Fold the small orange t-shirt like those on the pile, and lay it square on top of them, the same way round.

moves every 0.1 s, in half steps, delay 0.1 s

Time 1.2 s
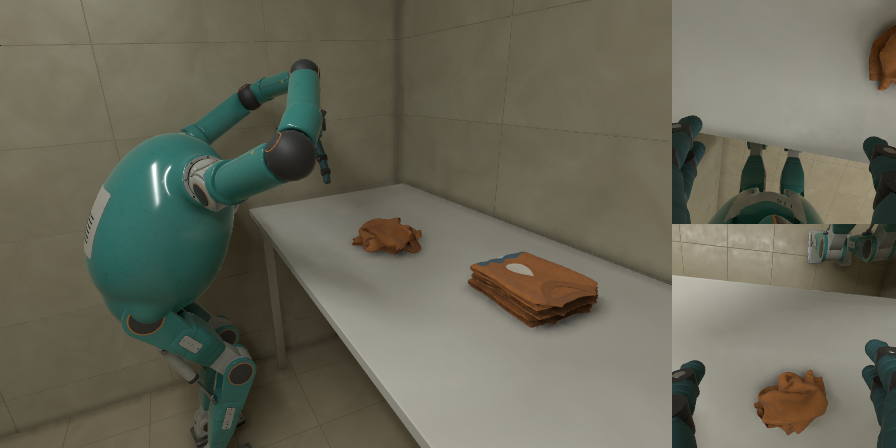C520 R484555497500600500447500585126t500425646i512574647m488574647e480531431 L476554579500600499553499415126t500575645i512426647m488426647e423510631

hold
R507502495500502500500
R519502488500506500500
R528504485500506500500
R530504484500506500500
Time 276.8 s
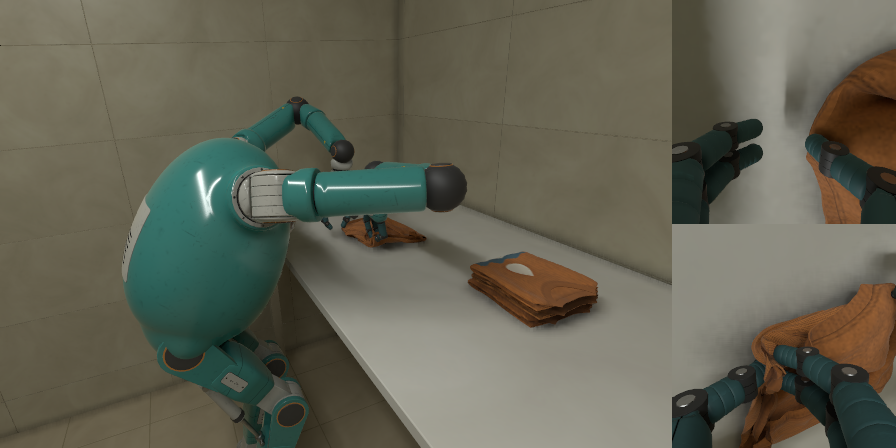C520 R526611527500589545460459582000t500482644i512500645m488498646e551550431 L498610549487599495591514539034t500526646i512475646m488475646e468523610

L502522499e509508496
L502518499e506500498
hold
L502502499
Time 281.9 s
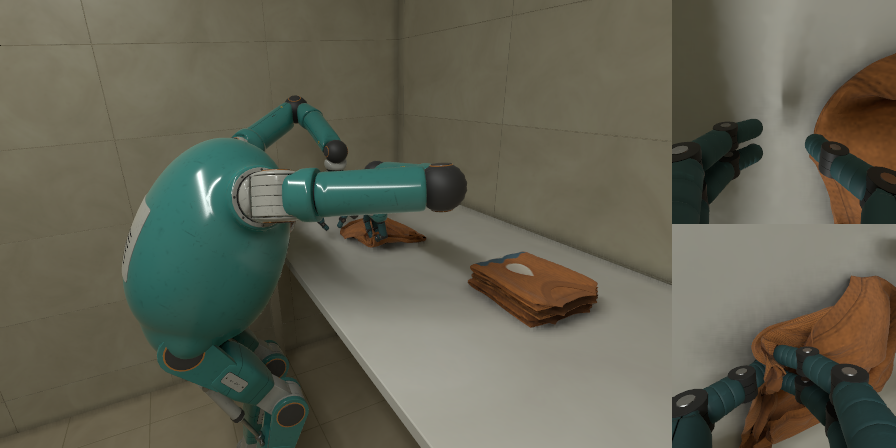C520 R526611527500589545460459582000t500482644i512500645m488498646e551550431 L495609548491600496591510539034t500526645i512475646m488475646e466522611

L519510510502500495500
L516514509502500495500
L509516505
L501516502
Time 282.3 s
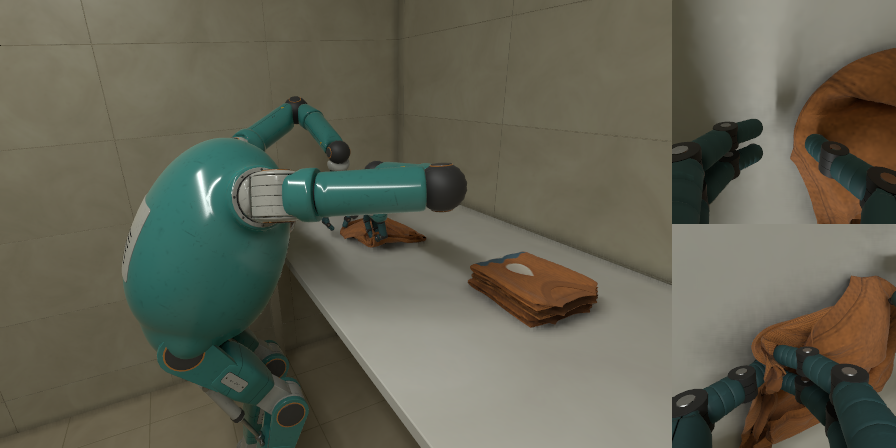C520 R526611527500589545460459582000t500482644i512500645m488498646e551550431 L500610550495600497592506539034t500526645i512475646m488475646e466523611

L497518499502500499500
L495518498
L495516498e507502495
L495512498
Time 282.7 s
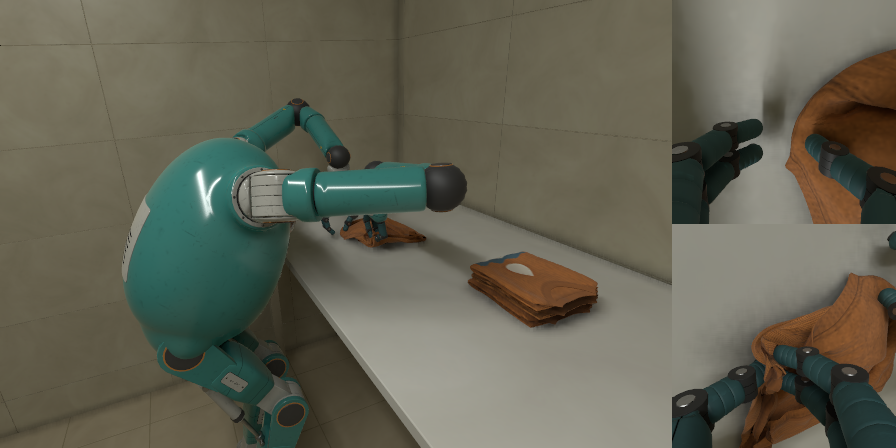C520 R526611527500589545460459582000t500482644i512500645m488498646e551550431 L499614550495600498592505539034t500526645i512475646m488475646e468525611

L497508499
hold
L500500500
hold
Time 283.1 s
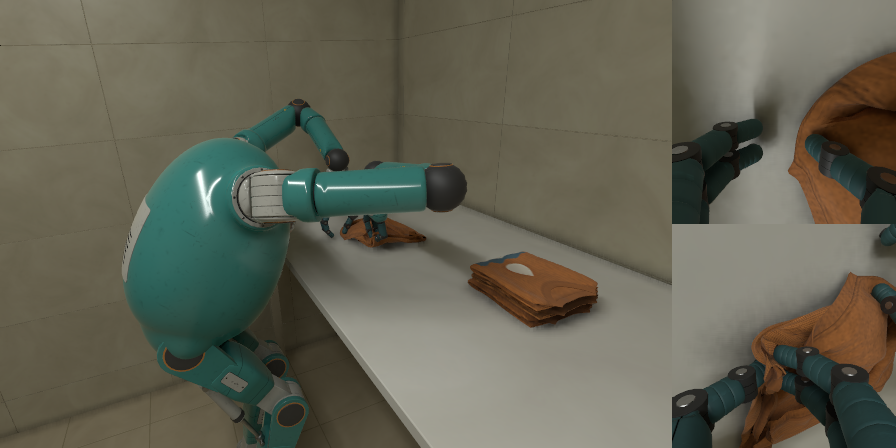C520 R526611527500589545460458582000t500482644i512500645m488498646e551550431 L499616550496600498592505539034t500526645i512475646m488475646e469525610

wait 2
L500502500t500501500
L500504500
L500504500
L500504500
L500506500
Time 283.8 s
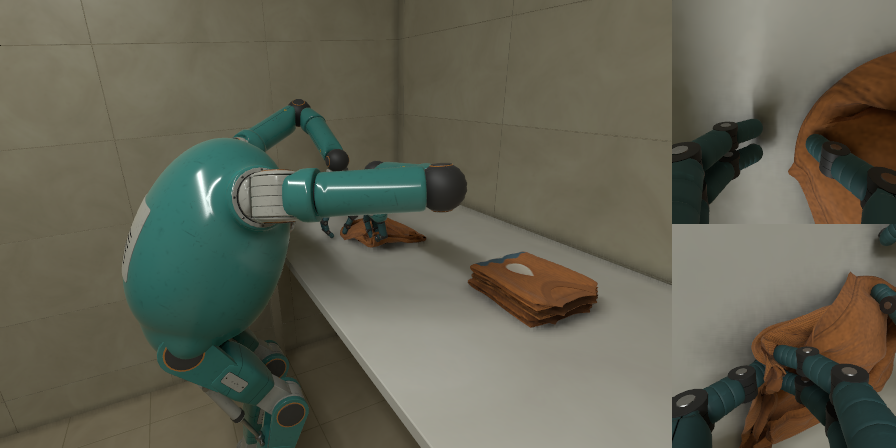C520 R526611527500589545460458582000t500482644i512500645m488498646e551550431 L499616550496600498592505539035t500527645i512475646m488475646e469525611

hold
L500504500
hold
Lt500500501
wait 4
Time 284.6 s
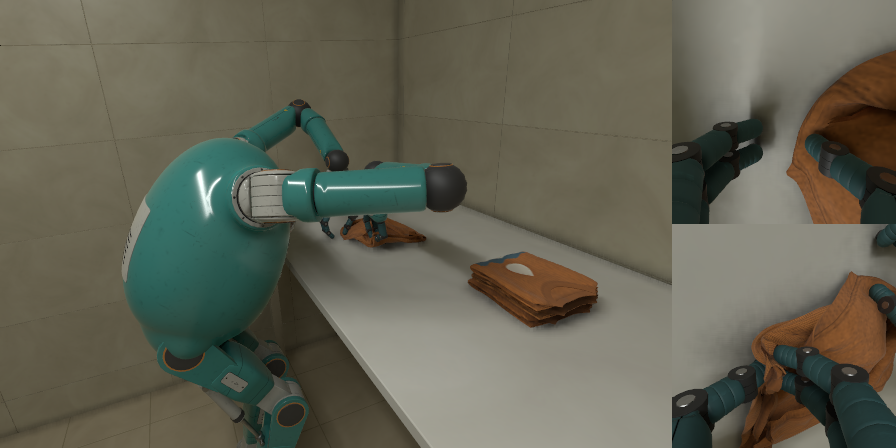C520 R526611527500589545460458582000t500482644i512500645m488498646e551550431 L499617550496600498592504540034t500526646i512475646m488475646e469525610

L497506499500500500500
L497506499500500496500
L497506499502500493500
L497504499504500494500t500501500
L497504499502500495500
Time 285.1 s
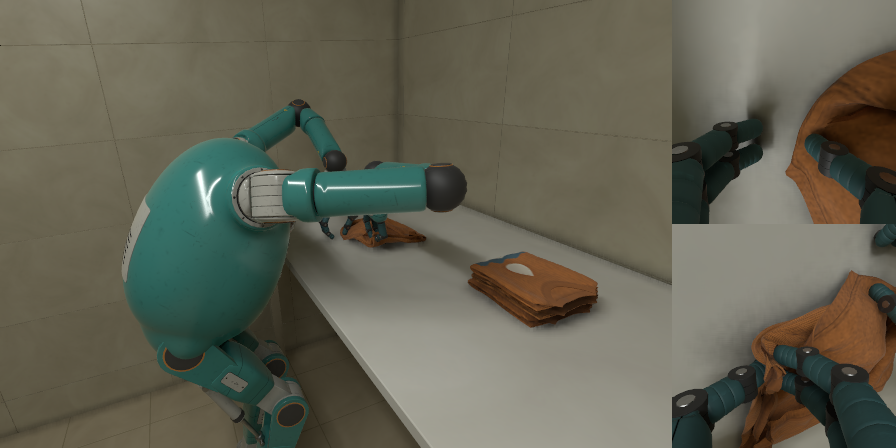C520 R526611527500589545460459582000t500482644i512500645m488498646e551550431 L499617550500600499592500540034t500526646i512475646m488475646e469525611

R502500499
hold
L501504502
hold
hold
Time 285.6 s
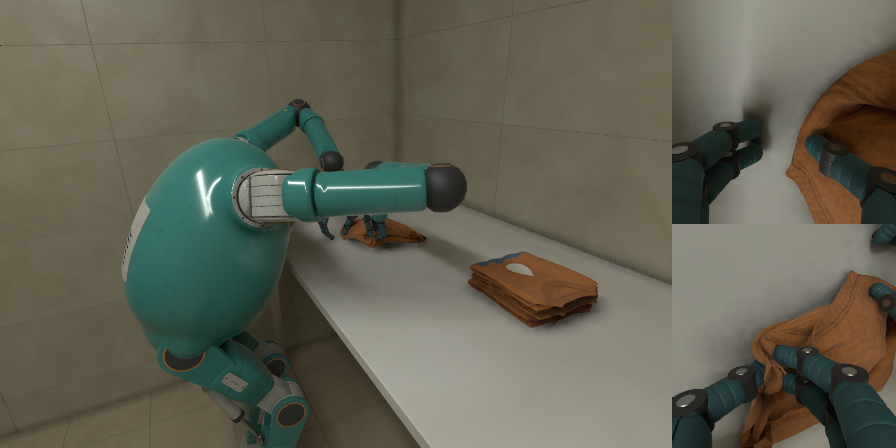C520 R526611527500589545460458582000t500482644i512500645m488498646e551550431 L499617550503600500592498540034t500526645i512475646m488475646e469525611

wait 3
Lt500497500i500503500m500503500
Lt500495500i500505500m500505500
hold
Lt500496500i500504500m500505500
Lt500496500i500504500m500505500
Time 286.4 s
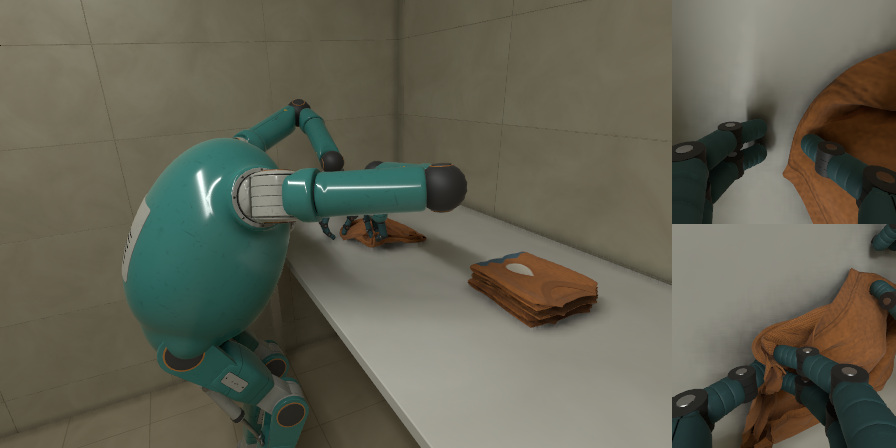C520 R526611527500589545460458582000t500482644i512500645m488498646e551550431 L499617550503600500592497540026t500522645i512479646m488479646e469525611

Lt500496500i500504500m500505500
Lt500496500i500504500m500505500
Lt500496500i500504500m500505500
L497504499t500496500i500504500m500505500
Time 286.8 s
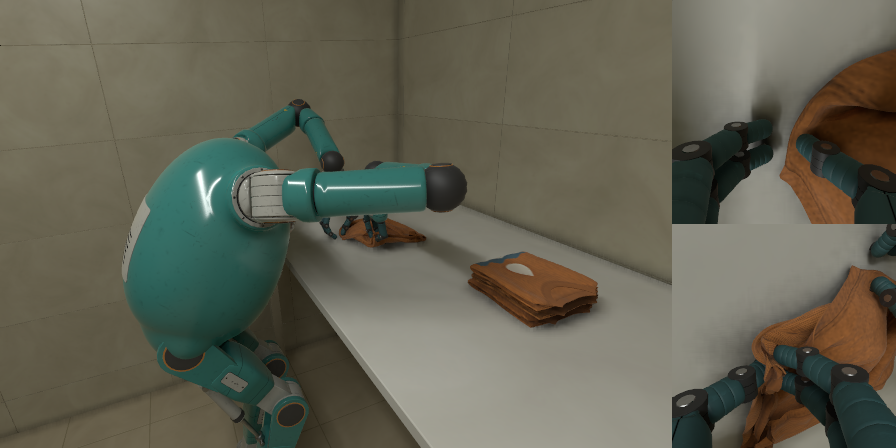C520 R526611527500589545460458582000t500482644i512500645m488498646e551550431 L499617550503600500592497540017t500518645i512483646m488485646e469525611

Lt500496500i500504500m500505500
Lt500496500i500504500m500505500
L498504501i500504500m500505500
Lt500497501i500504500m500505500
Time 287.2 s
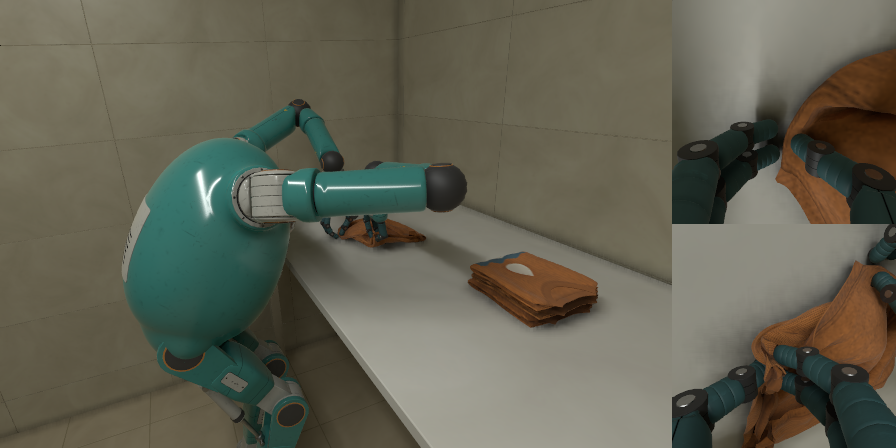C520 R526611527500589545460458582000t500482644i512500645m488498646e551550431 L499617550503600500592497540008t500514645i512488646m488490647e469525611

Lt500497501i500505500m500505500
Lt500496501i500505500m500505500
L498506501t500495500i500505500m500505500
Lt500500499i500505500m500506500
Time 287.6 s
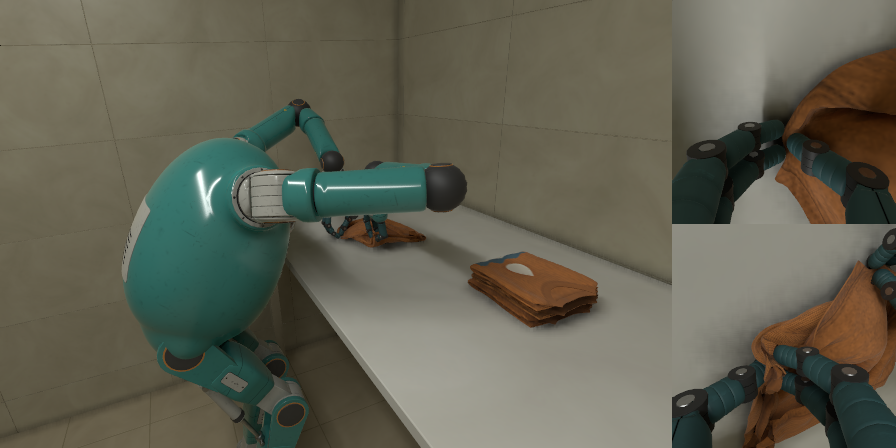C520 R526611527500589545460458582000t500482644i512500645m488498646e551550431 L499617550503600500592497540000t500511646i512493647m488495647e469525611

Lt500501500i500505500
L496504501i500505500
L498504501t500492497i500505497m500506496
Lt500482492i500511494m500513493
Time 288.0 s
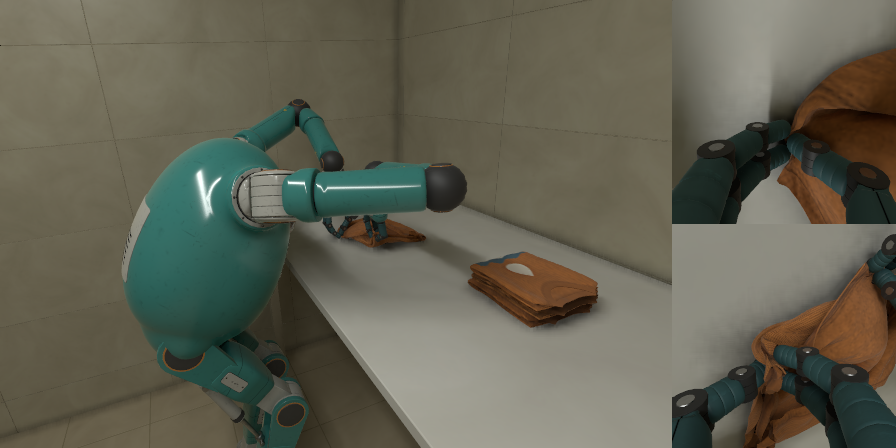C520 R526611527500589545460458582000t500482644i512500645m488498646e551550431 L499617550503600500592497540000t500511645i512498647m488499647e468525611

Lt500474486i500517490m500519489
L498504501i500516491
hold
L498504501
hold
L500504500
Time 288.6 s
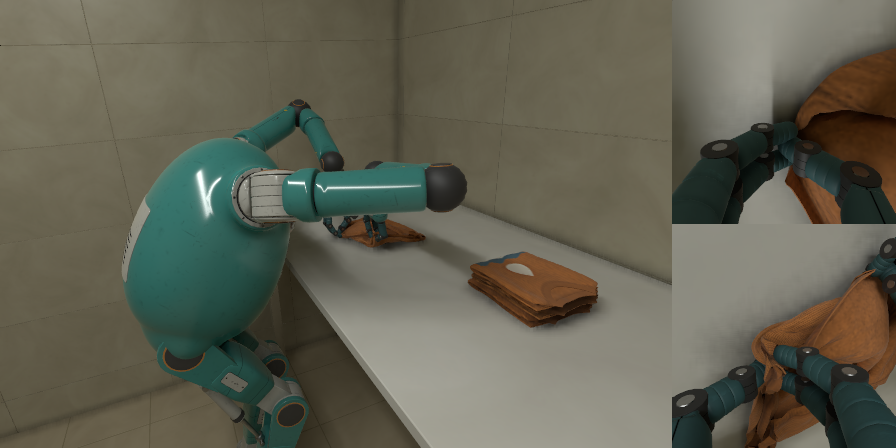C520 R526611527500589545460458582000t500482644i512500645m488498646e551550431 L499618550502600500592498540000t500504643i512502644m488503645e469525611

hold
L498506501
hold
hold
L500504500
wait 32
L500496500
L501492502501500502500
L503486501
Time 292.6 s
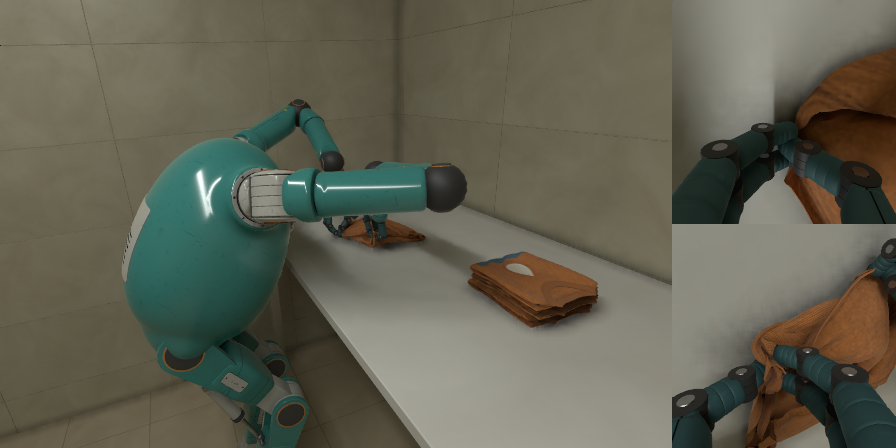C520 R526611527500589545460458582000t500482644i512500645m488498646e551550431 L499617550502600500592498540000t500503643i512503643m488504644e469525611

L504480500
L504478500500502500500
L504478500501502502500t500483490
L506476500501502502500
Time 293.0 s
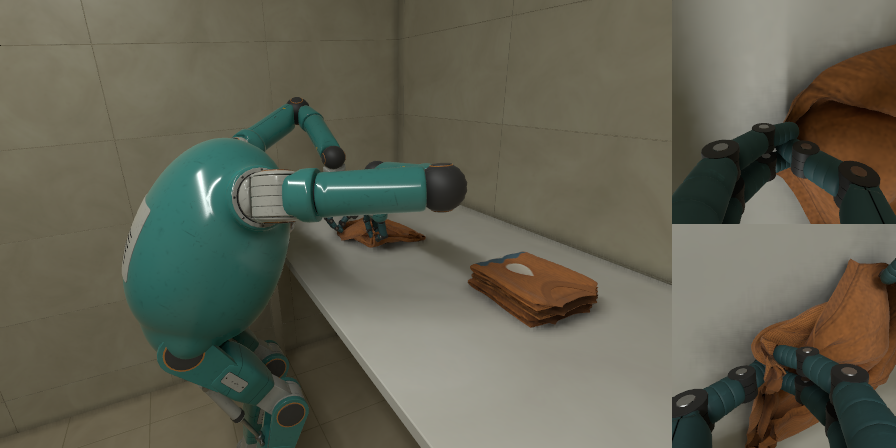C520 R526611527500589545460459582000t500482644i512500645m488498646e551550431 L499613550502600501592498539000t500502642i512503643m488505644e468523611

L508474499501504502500
L511474500500506500500i500512493
L511476500498506501500t500491495i500505497m500503497
L511478500499506503500
